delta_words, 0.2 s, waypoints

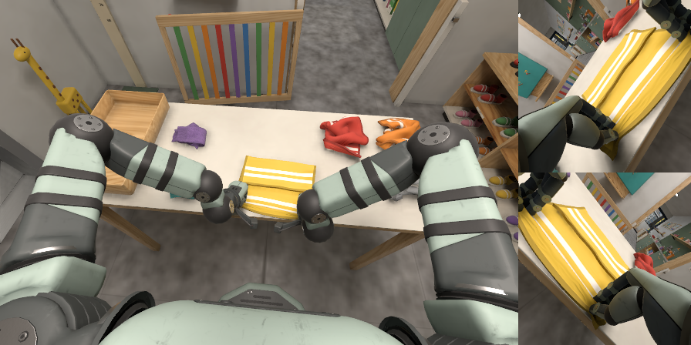R 127 670 273, -1 100 4, 12 -3 99, 0, tips 13 26 105, 17 38 104, 3 37 105, -11 38 102. L -53 670 310, 1 100 5, -27 5 -96, 0, tips 12 -29 105, 17 -42 105, 3 -41 106, -11 -39 102. Base. Head 5 58. Camera 686, 0 85 53, 100 0 0

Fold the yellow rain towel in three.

R right 4 up 28 away 21 tipnear 5t504532486i498485492m502492495r500500500 L right 4 up 29 away 21 tipnear 1t504467484i499518491m502512493r500500500 B501500500
